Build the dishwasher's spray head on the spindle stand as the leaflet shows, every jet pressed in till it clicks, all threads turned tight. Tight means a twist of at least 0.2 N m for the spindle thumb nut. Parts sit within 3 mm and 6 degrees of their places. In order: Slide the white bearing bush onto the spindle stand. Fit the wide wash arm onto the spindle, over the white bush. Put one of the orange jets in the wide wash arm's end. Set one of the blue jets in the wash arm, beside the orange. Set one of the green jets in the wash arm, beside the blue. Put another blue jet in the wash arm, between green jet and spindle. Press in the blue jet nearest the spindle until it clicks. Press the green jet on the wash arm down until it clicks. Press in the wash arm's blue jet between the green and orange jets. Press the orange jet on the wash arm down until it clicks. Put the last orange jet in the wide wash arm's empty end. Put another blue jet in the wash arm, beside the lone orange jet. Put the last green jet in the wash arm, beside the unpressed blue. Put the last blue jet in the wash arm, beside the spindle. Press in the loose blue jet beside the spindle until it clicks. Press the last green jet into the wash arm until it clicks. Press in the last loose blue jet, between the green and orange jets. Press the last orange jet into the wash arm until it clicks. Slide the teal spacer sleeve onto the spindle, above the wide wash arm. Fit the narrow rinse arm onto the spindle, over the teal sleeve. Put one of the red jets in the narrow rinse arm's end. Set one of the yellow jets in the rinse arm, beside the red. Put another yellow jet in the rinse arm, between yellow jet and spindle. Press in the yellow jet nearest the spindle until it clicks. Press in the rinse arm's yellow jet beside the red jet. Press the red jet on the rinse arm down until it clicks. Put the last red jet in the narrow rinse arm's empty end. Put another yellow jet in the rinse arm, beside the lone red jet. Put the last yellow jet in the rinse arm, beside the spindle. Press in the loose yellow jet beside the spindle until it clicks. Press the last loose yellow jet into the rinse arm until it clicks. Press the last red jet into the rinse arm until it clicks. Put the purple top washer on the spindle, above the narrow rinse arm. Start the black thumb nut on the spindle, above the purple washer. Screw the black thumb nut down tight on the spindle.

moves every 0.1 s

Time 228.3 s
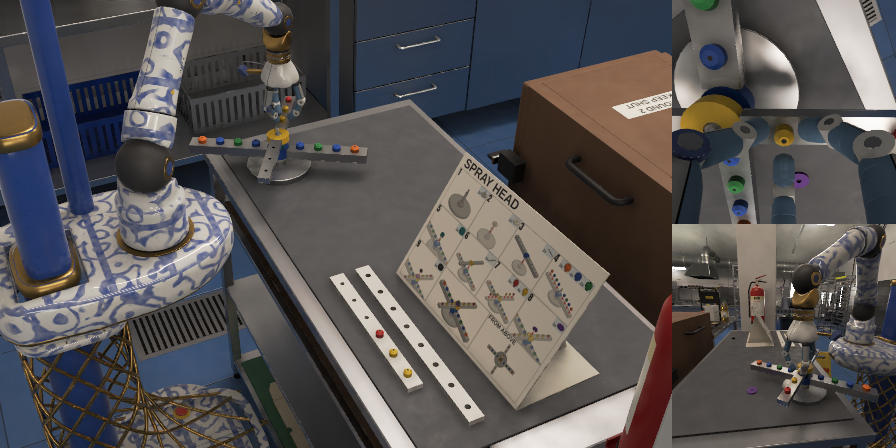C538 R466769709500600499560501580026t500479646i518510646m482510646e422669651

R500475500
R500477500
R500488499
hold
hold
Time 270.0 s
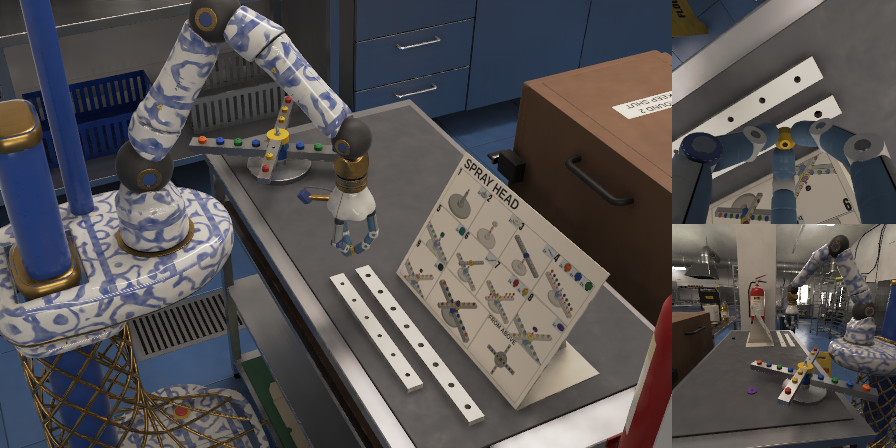C538 R506767579500600500560500580011t500487646i513507646m488506646e446658605

R479493547
R479494548501500501500e473489510
R479494548e474491508
R479494548e476492504
R479495548501500501500
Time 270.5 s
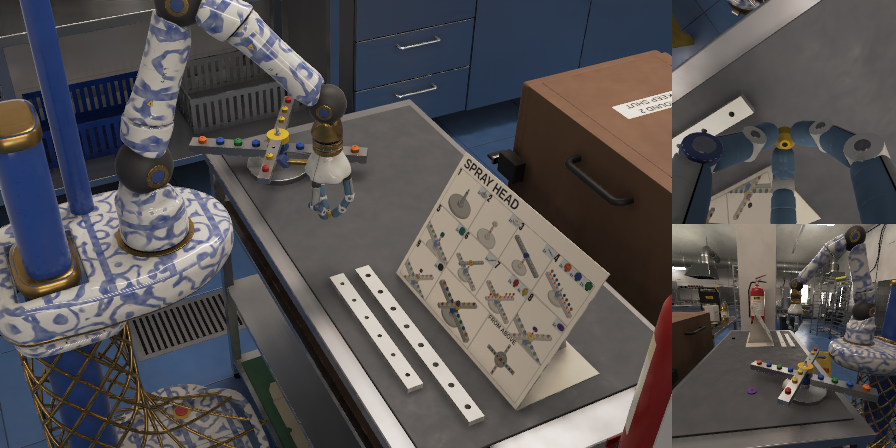C538 R494764604500600500560500580011t500487646i513507646m488506647e431652609

R479495548
R479496548
R479497548501500501500
R479497548
R479498548
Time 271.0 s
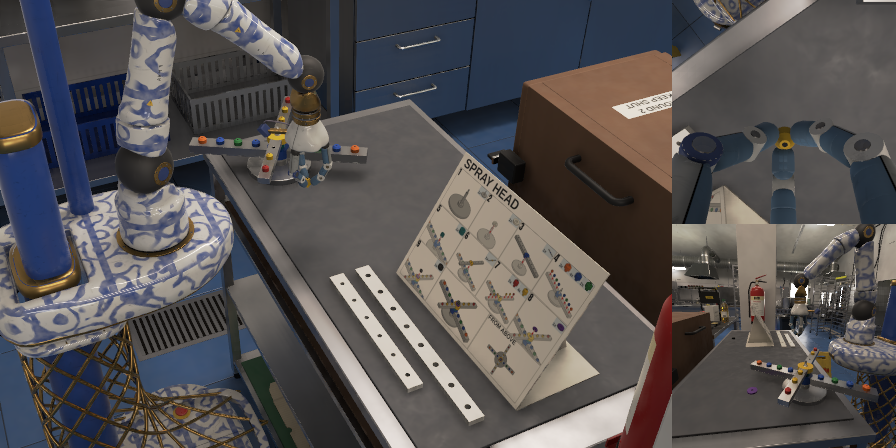C538 R483762631499600501560500580011t500487646i513507646m488506647e422650610

R479498547
R479499548
R479500548502500501500
R479501548
R480502548
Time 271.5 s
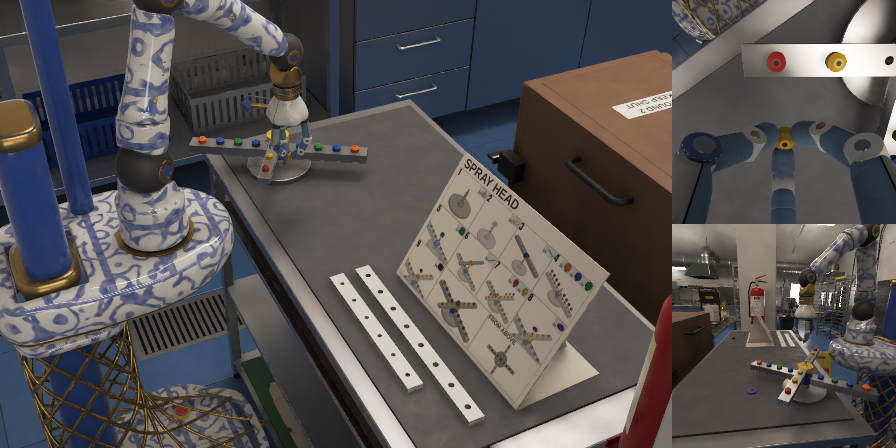C538 R472762656499600501560500580011t500487646i513507646m488506647e420650616

R480503548e496506523
R480504546
R482505541m508496496
R486505533
R492503519
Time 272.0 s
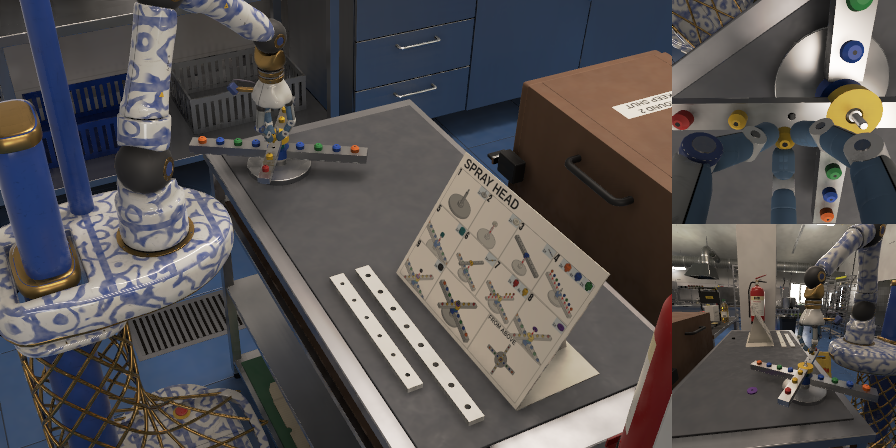C538 R463765678498600501560500580011t500487646i513507646m488506647e418654628

hold
R500499500
hold
R500500500
R501504500
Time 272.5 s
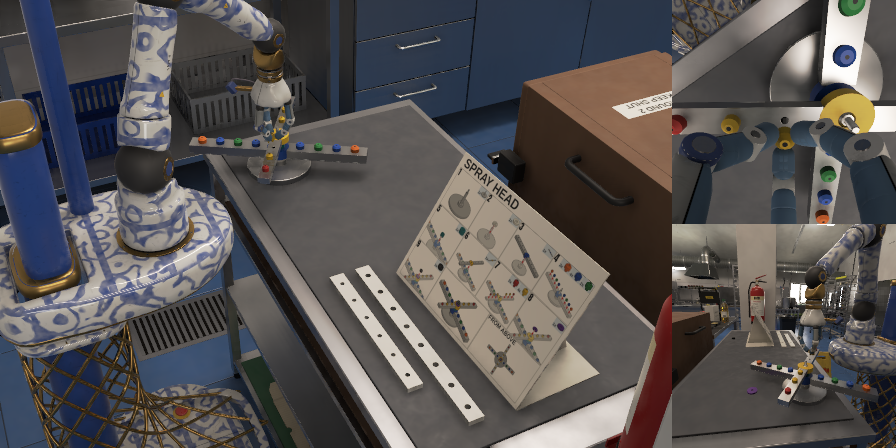C538 R462765678498600502560499580011t500487646i513507646m488506647e418654628

R502507500
R501508501
R500508500
R500507500
R500506500
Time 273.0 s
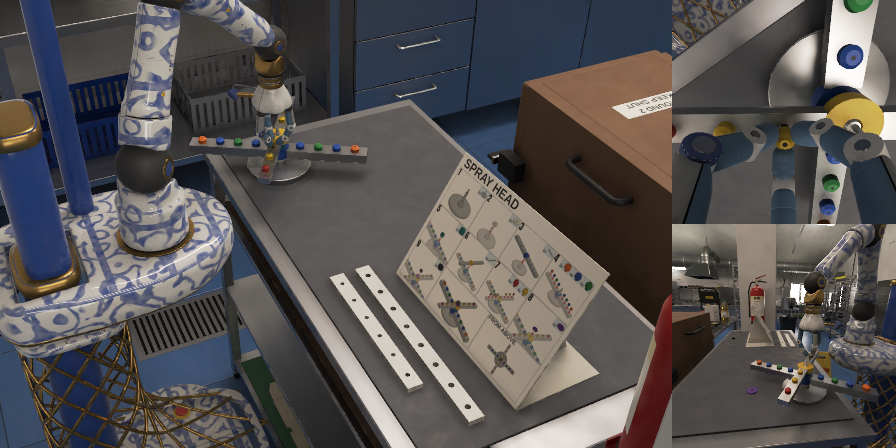C538 R463769679498600502560499580011t500487646i513507646m488506647e419655631

R500506500
R500505500
R500503500
hold
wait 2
Rt500503499i496497498m504498498
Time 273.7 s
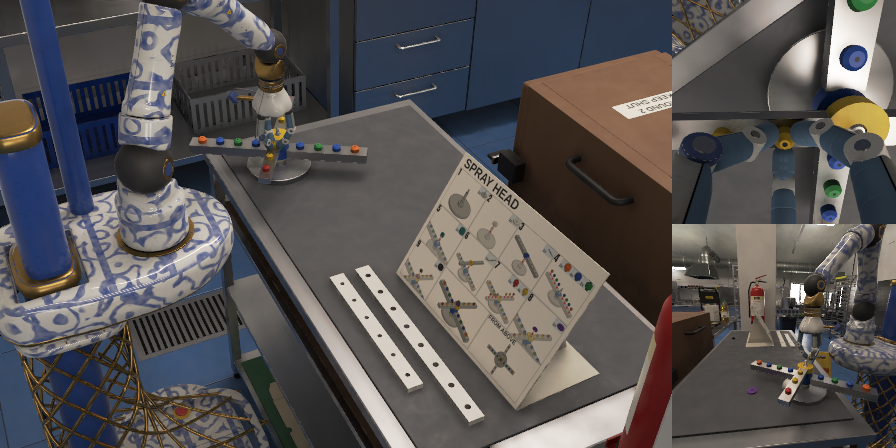C538 R463771679498600502560499580011t500487646i513507646m488506647e420656632

Rt500499500i499500500m501500500
Ri501501500m499501500
Rt500499500i501501500m498501500
Rt500498500i502501500
Rt500497500i502501500m498501500
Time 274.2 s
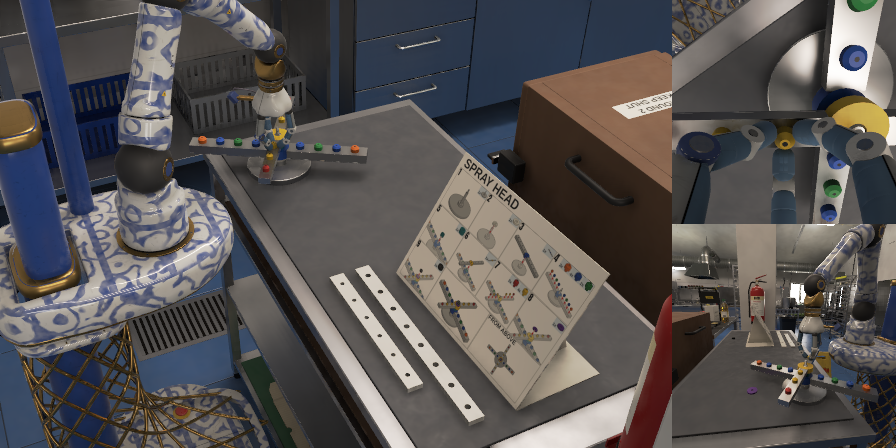C538 R463771679498600502560499580016t500485646i515508647m487507647e420656632

Rt500495500i504503500m494503500
Rt500495500i503502500m495503500
hold
hold
R500496500
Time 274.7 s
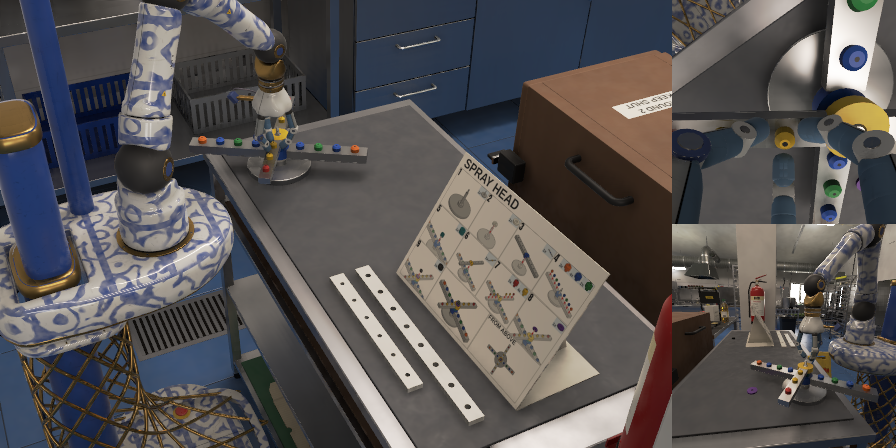C538 R463771679498600502560499580026t500479646i518510647m481510647e420656632

R500489499
R500481499
R500474500
R500478500
R500489499
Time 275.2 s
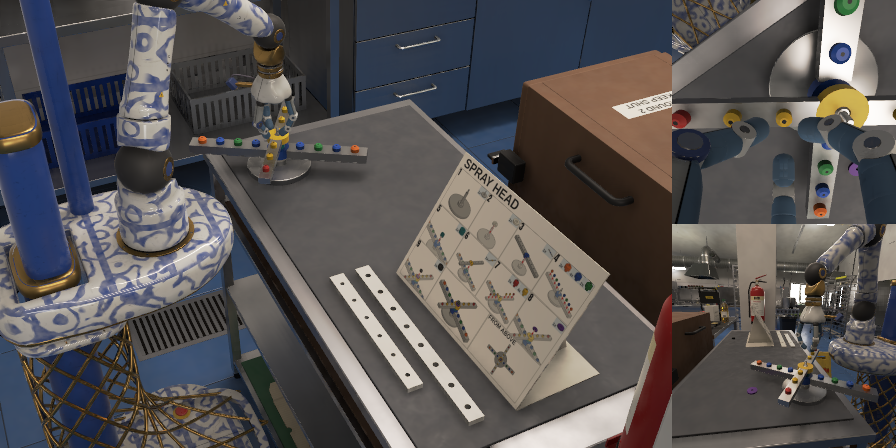C538 R463761678499600502560499580027t500479646i518510647m481510647e418653626

hold
hold
Rt500502500i497499500m503498500
Rt500505500i496497500m505497500
Ri496497500m505497500
Rt500505500i495497500m506497499
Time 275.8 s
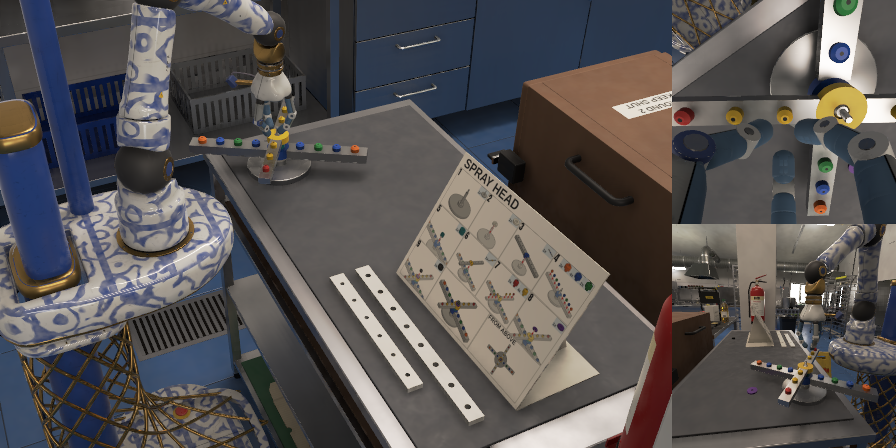C538 R463761678498600502560499580019t500483646i515508647m485508647e418653626

Rt500505500i495498500m506497499
Rt500505500i495498500m505497500
Rt500505500i495497500m504498500
Rt500505500i495497500m504498500
Rt500505500i495497500m505497500
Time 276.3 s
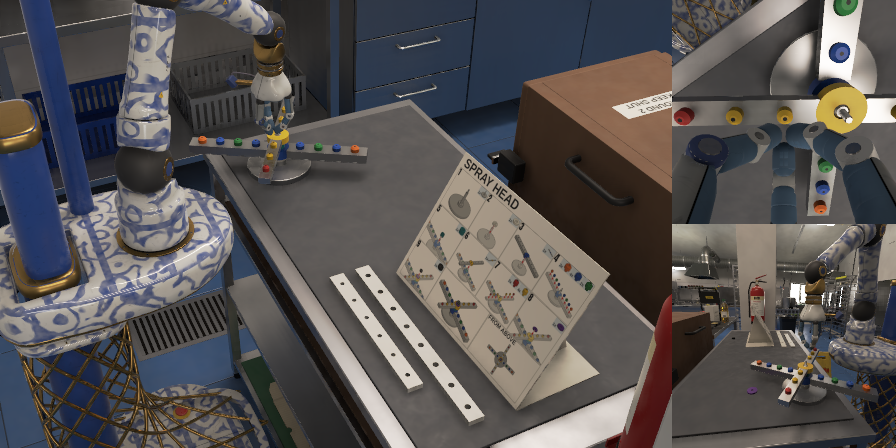C538 R463761678498600502560499580003t500490647i508505647m492505647e418653626

Rt500505500i495497500m505497500
R500501501t500501500i497498499m502499499
R499510502t500505498i493496496m507496496
R498520502i492496496
R499520501i493496496
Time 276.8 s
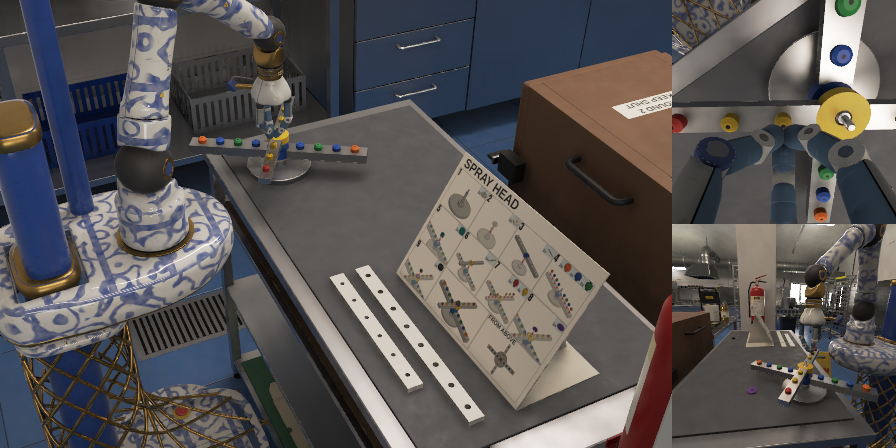C538 R462765679498600502560499580000t500492647i506504648m493503647e419654629

R499515499t500505498
R499512497
R499511497
R500507498t500506497i491495495m509495496
Rt500507496m509495495
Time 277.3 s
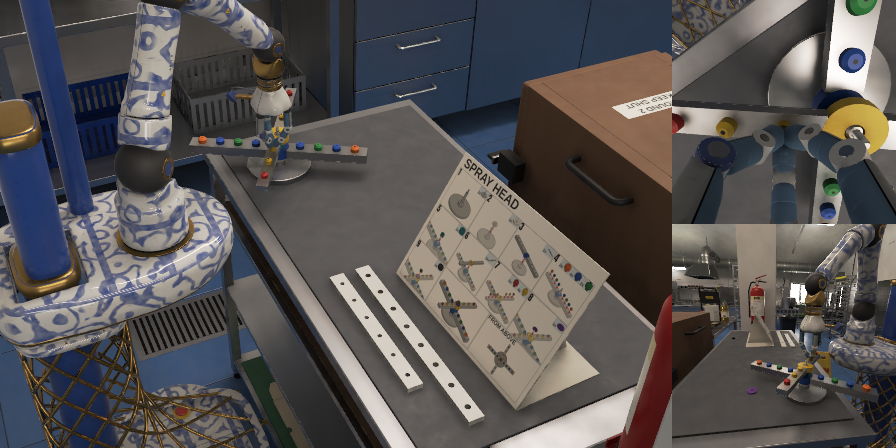C538 R462770678499600503560499580000t500493647i506504647m494504647e420655631

Ri490494495
Rm509495495
hold
R500506499
R500508499
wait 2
R500495500
R500484499
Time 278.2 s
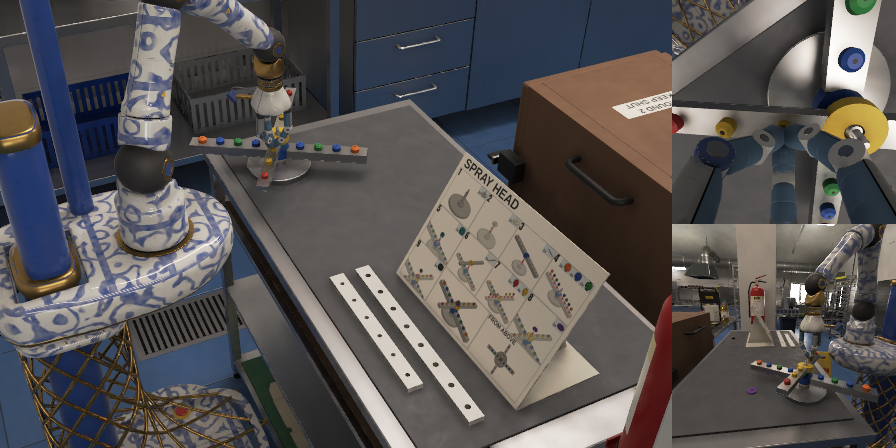C538 R462769679498600503560499580000t500493647i506503648m494503647e420655630

R498482487t500507497i490494494
R497488473m510495495
R497500470t500508496i489494493m511494494
R497510477
R498514487
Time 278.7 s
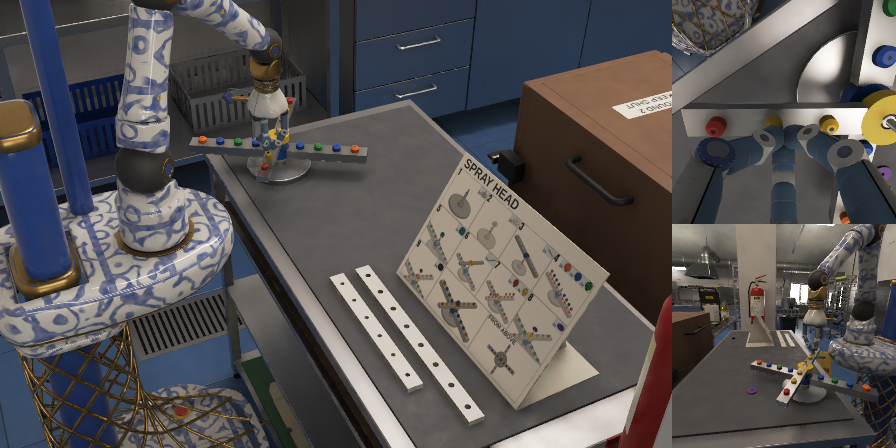C538 R461767668498600503560499580000t500493647i506503648m494503648e418651621

R500514494
R500515497
R500514498t500505498i493496497m506497497
R500509498
Rt500504498i494496497
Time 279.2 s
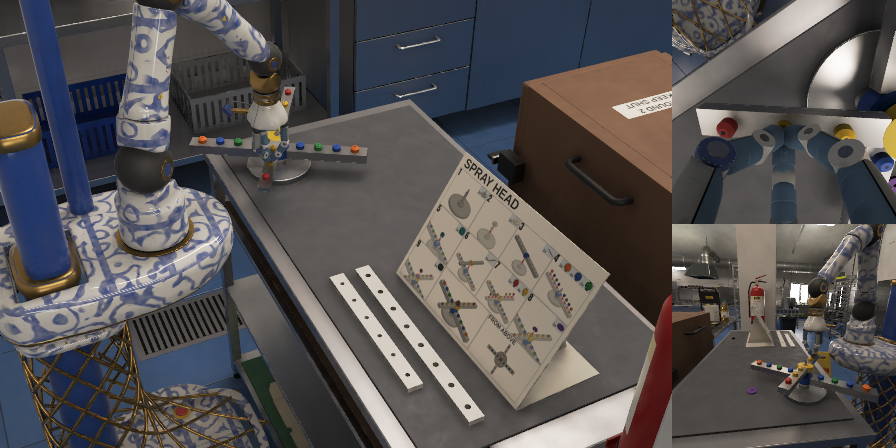C538 R461772666499600503560499580000t500492647i506503648m494503648e419652624

hold
Rm506496496
hold
R499506499m505496496
hold
R499506498t500507497i492494495m509495495
Ri491494495
hold
Ri491494495
R500504499m510494495
R500494500
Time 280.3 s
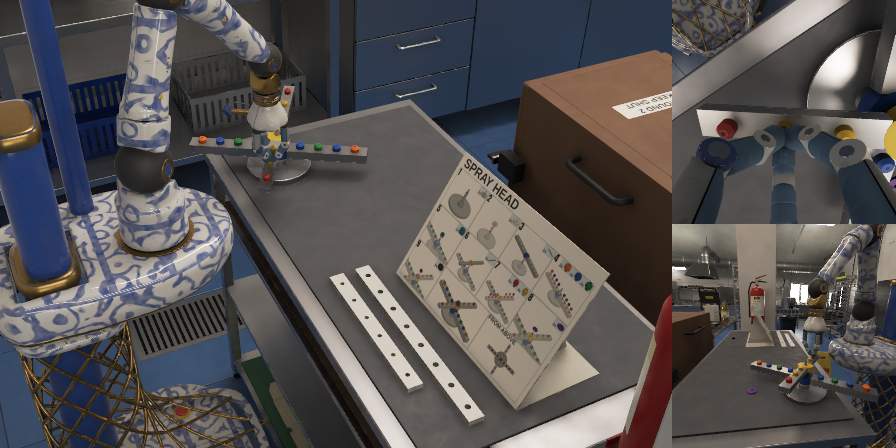C538 R461772666499600503560498580000t500493647i506504647m493504647e419653624

R500482500
R499479492i490494495
R497482482
R497493474t500507496i490494494
R497503471t500508496i489494494m511494494
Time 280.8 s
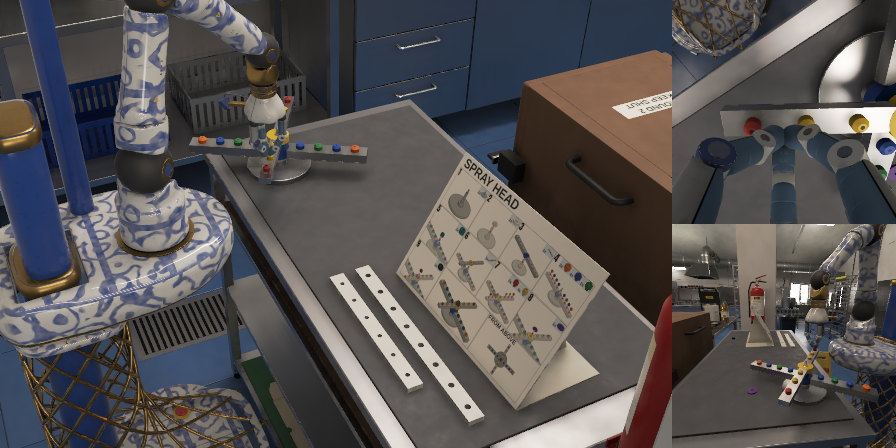C538 R460765659499600503560499580000t500493647i506503648m494503647e416649614

R498511480
R500514492t500508496
R500516498
R500515498t500505498i492495496m507496496
R499514497i493496496
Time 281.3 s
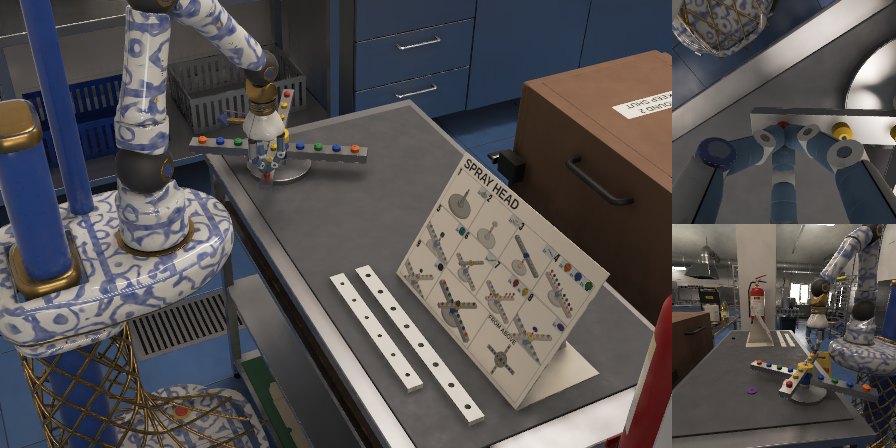C538 R459772654498600502560499580000t500493647i506503648m494503648e417650615

R499513498t500504498i494496496m506496497e502503513
R500510499t500505497e501503511
Rm506496496
hold
hold
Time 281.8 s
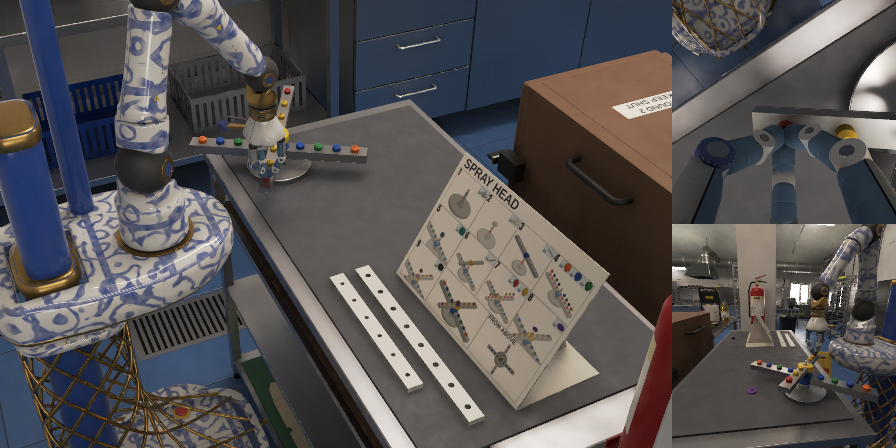C538 R459774653499600503560499580000t500493647i507504647m493504647e418650618

R499496500t500504498
R500487500
R500482501
R500479503
R500475504m506497497
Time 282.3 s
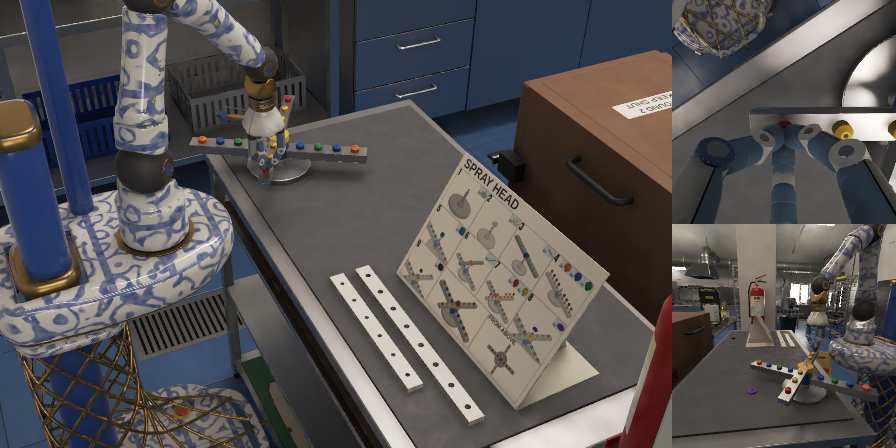C538 R459767654498600502560499580000t500492647i506504647m493503647e415649613

R501470505
R501467509
R501467512
R501479509
hold
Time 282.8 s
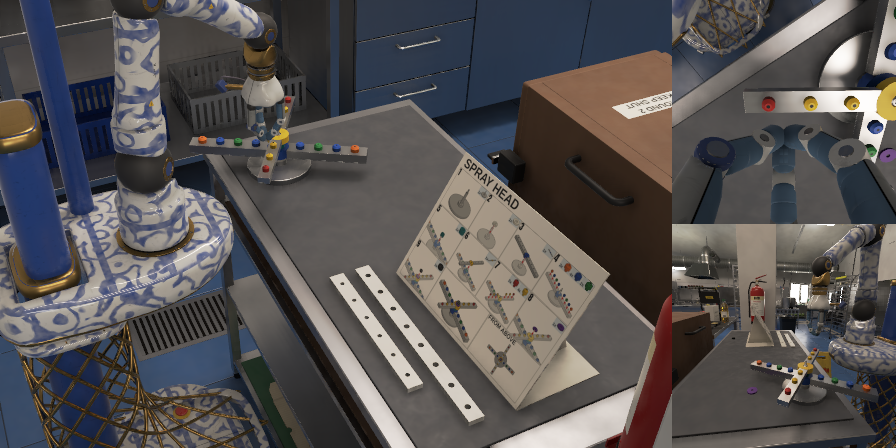C538 R460752658499600502560499580000t500492647i506504647m493504647e413648605

Ri494497497
hold
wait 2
Rt500500499i498499499m502499499
Rt500484505i515508505m485508505
Rt500459507i534520507m467519507
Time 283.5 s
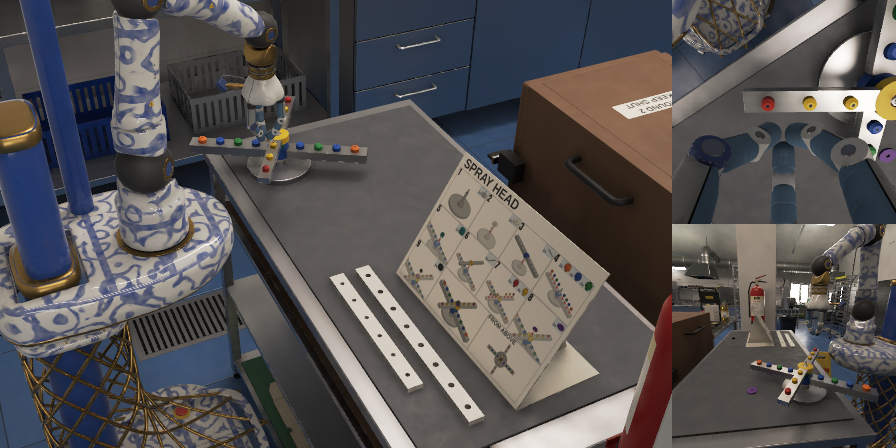C538 R460752659498600502560499580015t500483650i513507650m487507650e413648606

Rt500443503i557533501m444533501
Rt500446496
Ri529517494m470517495
Rt500481495i517510494m483510494
Rt500491497i509505496
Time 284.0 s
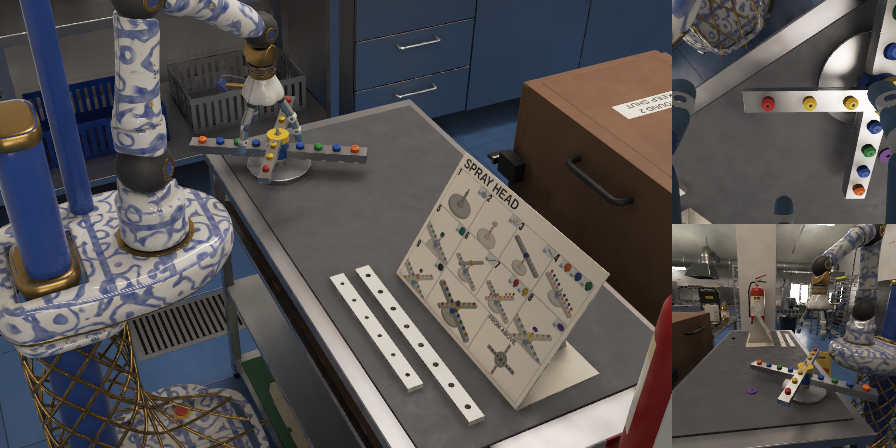C538 R460752659498600502560499580142t500419648i568539649m432539649e413648606

Rm495503497
R507502506500504500500t500506499i497498499m503498499
R519506516499511500500t500513499i491495499m509495499
R528509527499514500500i491495499m509495499
R532509536499513499500t500510499i491495499m509495499
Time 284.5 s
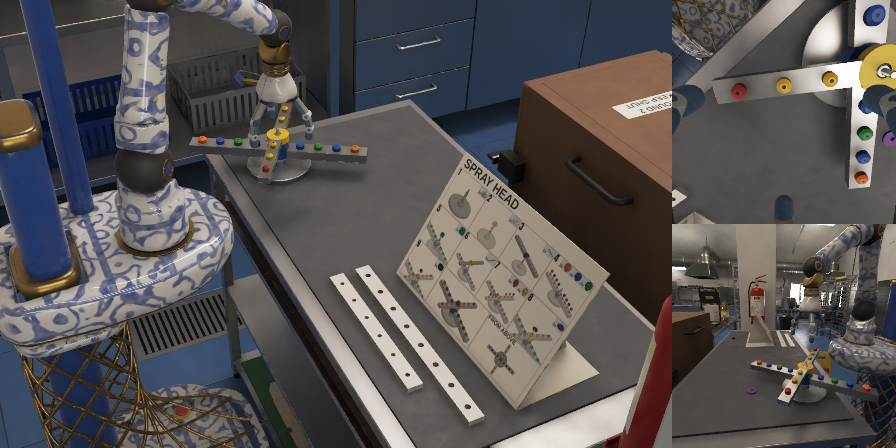C538 R469755667499600501571500570125t500429646i561535647m439535647e416650616

R532508541499510499500t500507500i491494500m510494500
R532508543500508499500t500506500i490494500m511494500
R532510544501507499500t500505500i490494500m511494500
R531512543501505499500t500506500i490494500m511494500e519528541
R530515542501504499500t500507500i490494500m511494500
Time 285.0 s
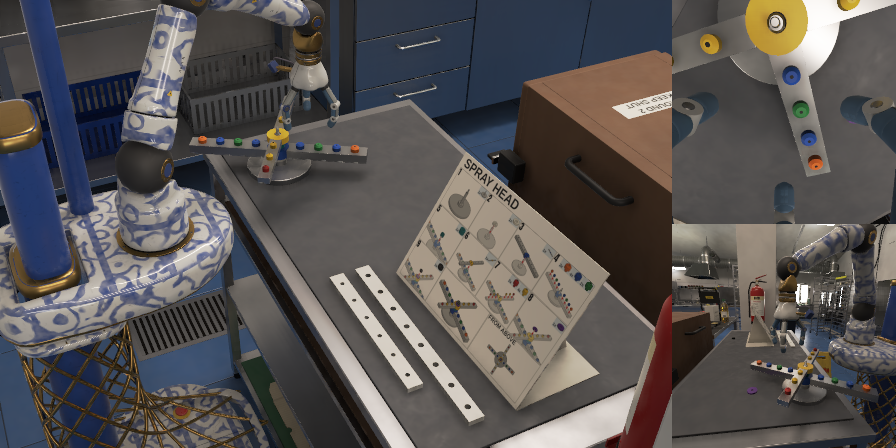C538 R486760690499600500580501560095t500440646i546526647m455526646e427662640

R530519542501504499500t500508500i489494499m511494498
R530524538501503499500t500509500i490494495m510494493
R528529534501502499500t500509500i490494490m510494489
R527535529501502499500t500509500i489494487m509494488
R525540522501502499500t500511495i496498494m504498494
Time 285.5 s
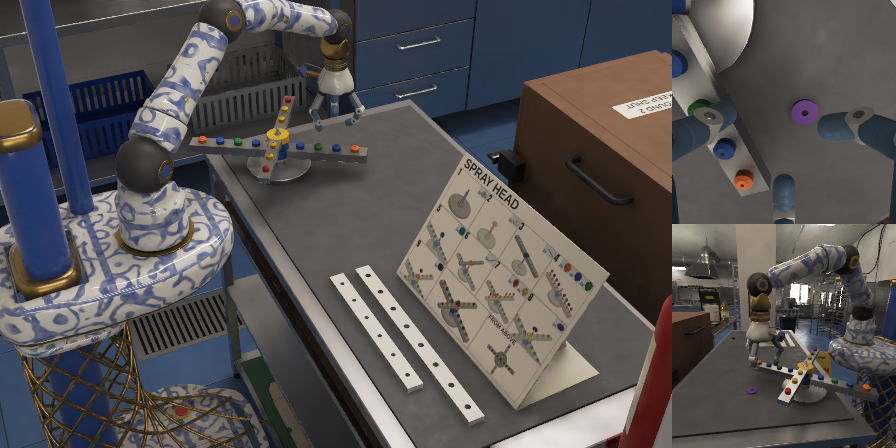C538 R501776708499600499583501555059t500454646i529517635m471516634e441684657

R521542514t500512491i496498496m503498497
R516539506t500511488i498499498
R509528502t500509495i497498497m503498498
R504513500t500503502i494497497m506497497
Rt500498502i500501500m499500500
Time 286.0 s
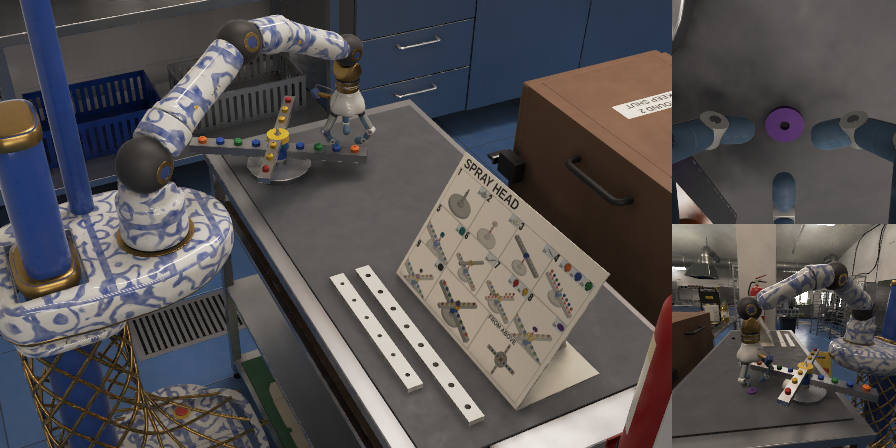C538 R507791710500600500584500555043t500467638i524514631m476514631e449698661

Rt500501496i501501501m498501501
Rt500501497i500499500m500500501
R500506500t500502496i501500501m499501501
R500517500i501500500m499501500
R501523501t500501498
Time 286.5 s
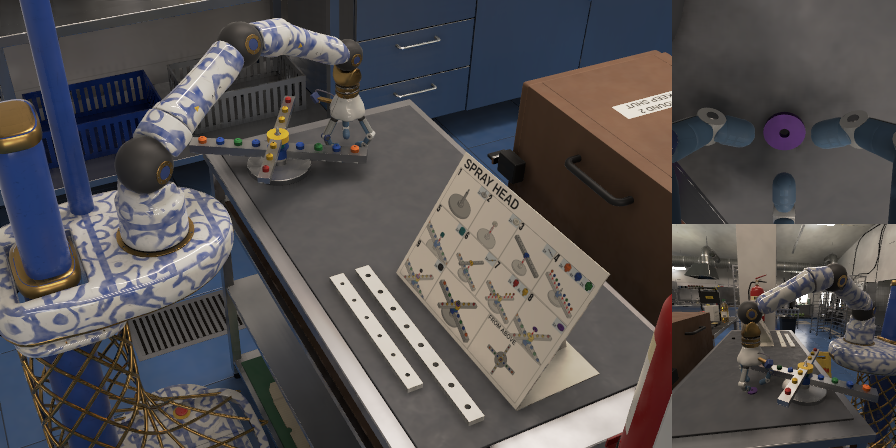C538 R507795710500600500584500555045t500469633i526515633m474515633e449699662

R501520501
R500513500
hold
hold
hold
Rt500504500i496498500m504497500
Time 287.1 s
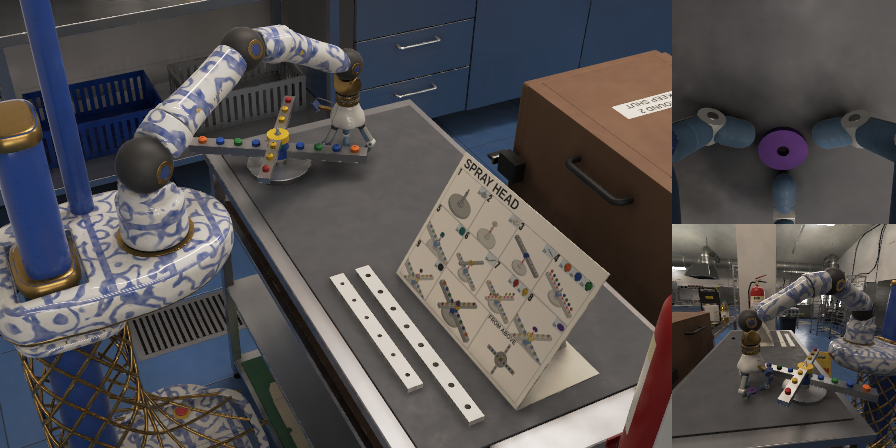C538 R507800710500600500584500555046t500469633i527515632m473516633e450703663

hold
Ri496498500m504497500
Rt500505500i496498500m504498500
Rt500505500i496498500m504498500
Ri496498500m504498500
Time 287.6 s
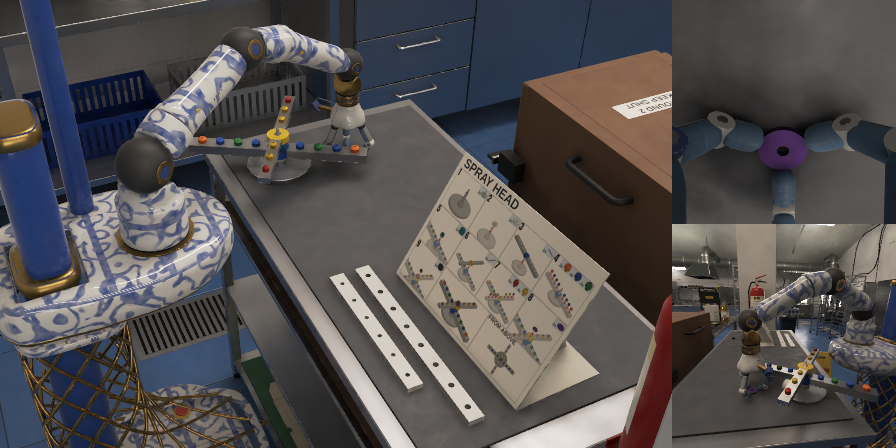C538 R507800710500600500584500555033t500476633i521512632m479512633e450703663

Rt500503500i496498500m504498500
Rt500503500i496497500m502499500
Rt500500499i498499499m502499499
Rt500502498i496497497m505497497
R500499500
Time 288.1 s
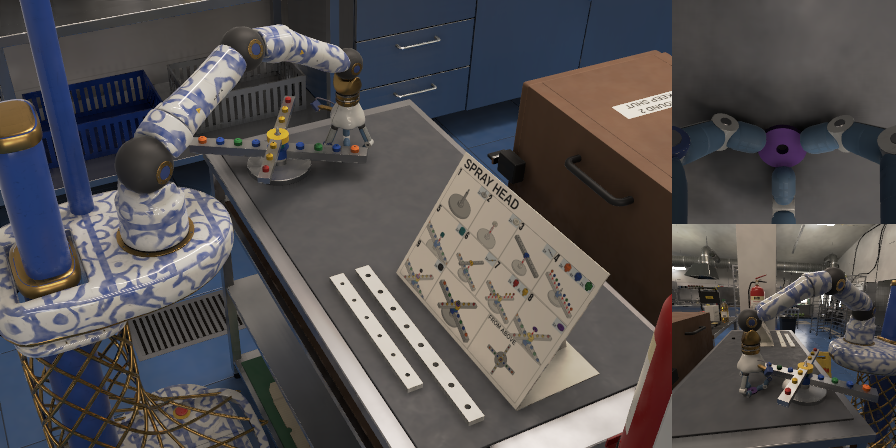C538 R507800710500600500584500555029t500477632i519511632m480511633e450703663

R500496500
R500493500i496498498
R500492499
R500489499
R500484500
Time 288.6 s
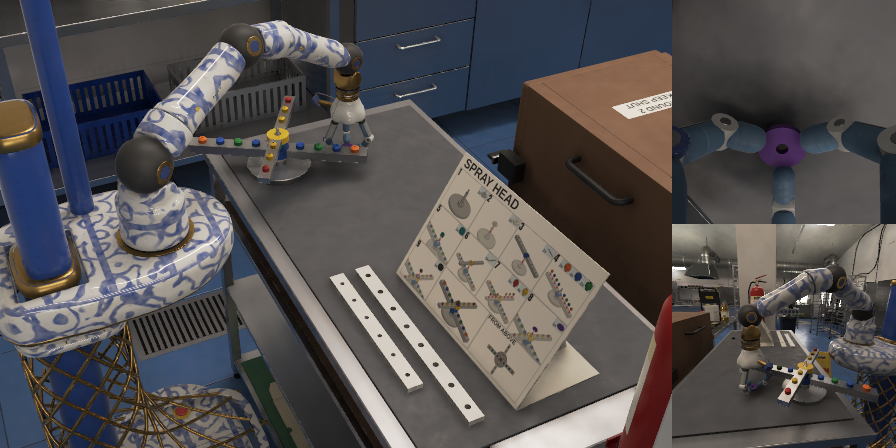C538 R507795710500600500584500555029t500477633i519510632m480511633e449700662

R500478500
R500475500
R500479500
R500489499
hold
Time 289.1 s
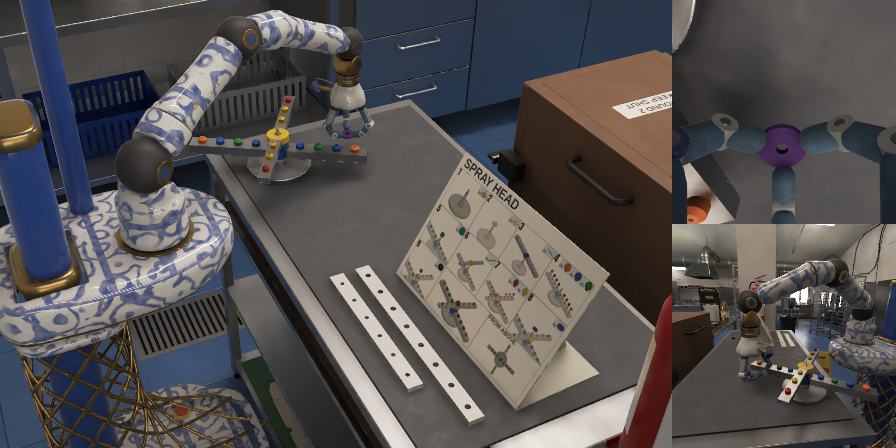C538 R507786710500600500584500555029t500477633i519510632m480511633e448696660

R500500500
hold
R492494499e491493502
R479484496500499500500
R468475494500498500500
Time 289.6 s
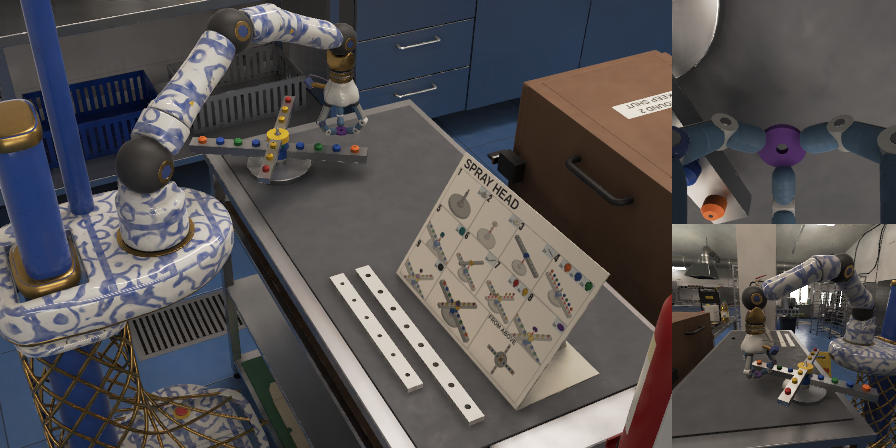C538 R501782709500600500583500556029t500477633i519510632m480511633e444691660

R465470491500497500500
R465469489500495501500
R466468488499493501500
R466468486499490500500
R466470484499488500500
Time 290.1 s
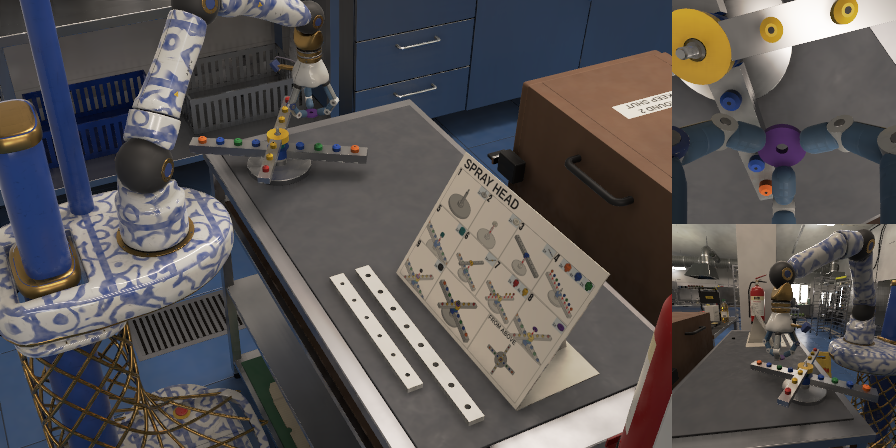C538 R483765703501600501575499566029t500477633i519510632m481511633e430672651

R465475483499487501500
R464480482500486501500i496499498m504496497
R466489482500488500500
R469500484499492500500
R477505490499495501500
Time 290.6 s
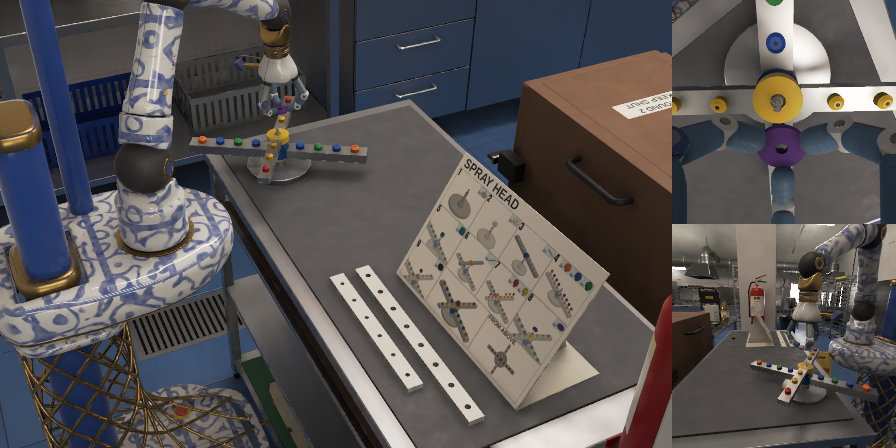C538 R465759694501600501560498580029t500477633i518511632m480511633e420659638

R490504496499498501500
R498501499
hold
hold
R501512500
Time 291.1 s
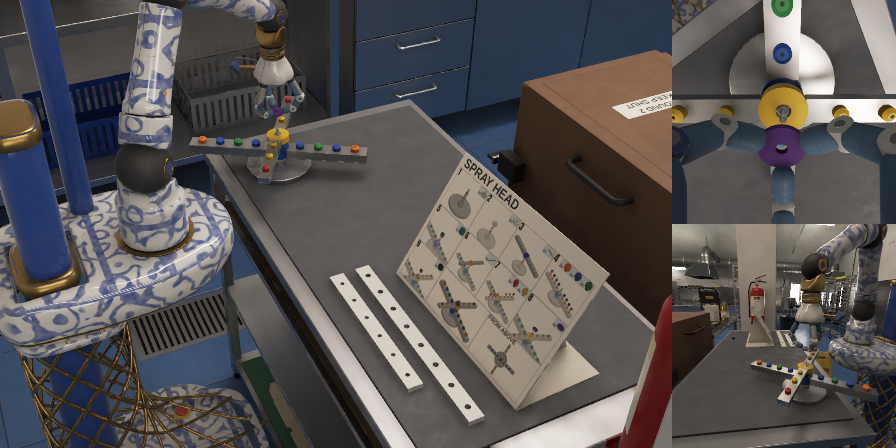C538 R464760694500600501560499580029t500477633i518511632m480511633e419658637

R501523501
R501524501
R500518500
R500514500e499505508
R500512500
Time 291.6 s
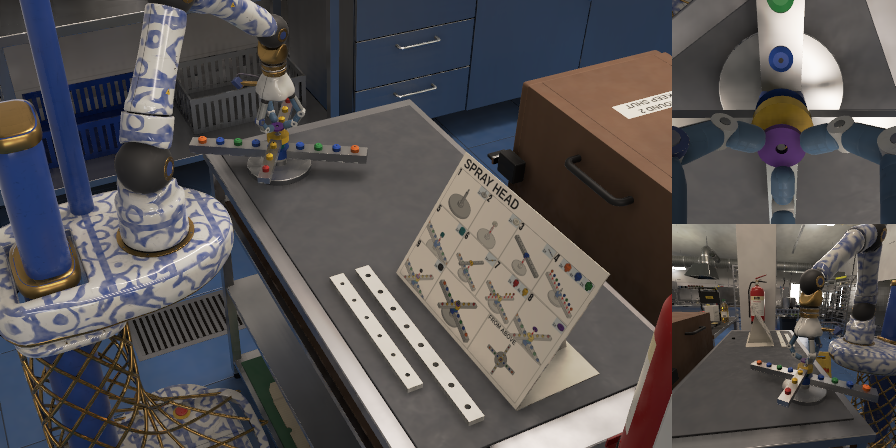C538 R464771694500600500560500580029t500477633i518511632m480510633e420662642

R500511500
R500510500i498498498
R500507500
hold
hold
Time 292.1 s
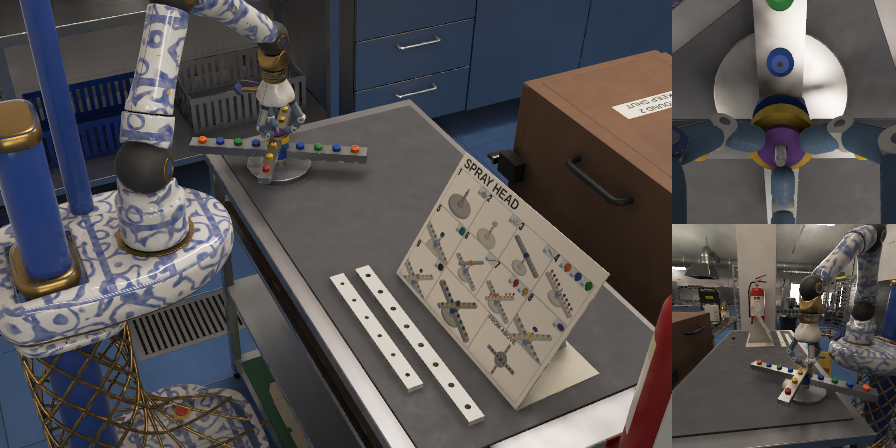C538 R464774694500600501560499580029t500476633i519510632m480510632e421663644

Rt500502499i498499499m503497498
Rt500501500i499500500m501499500
Rt500499500i501500500m499500500
Rt500498500i501501500m499501500
Rt500497500i502501500m498501500
Rt500495500i505503500m495503500
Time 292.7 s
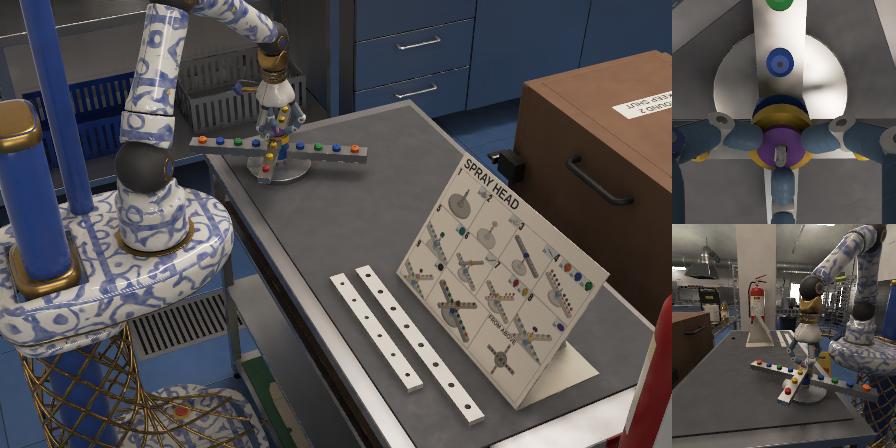C538 R464774694500600501560499580033t500474633i520511632m479511633e421663644

Rt500493500i508505501m493505500
Rt500495500
hold
hold
R500498500
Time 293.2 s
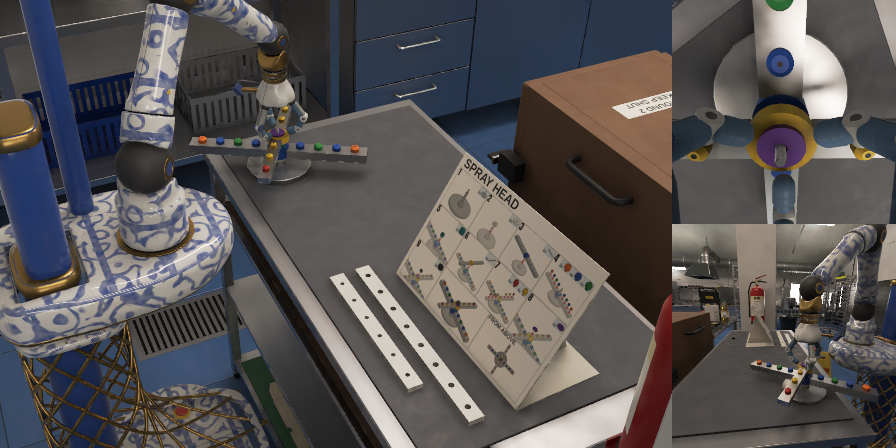C538 R464774694500600501560499580048t500468633i527516633m473516633e421663644

R500486500
R500473499
R499463499
R500461500
R500475500
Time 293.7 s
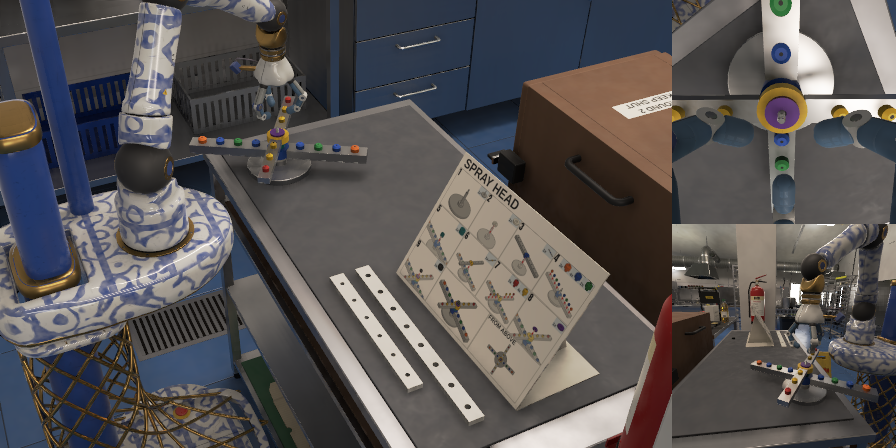C538 R464758694500600501560499580048t500468633i527516633m472516633e419659637

hold
hold
hold
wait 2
Rt500498502i502501502m498501502
Rt500488509i511506509m489507509
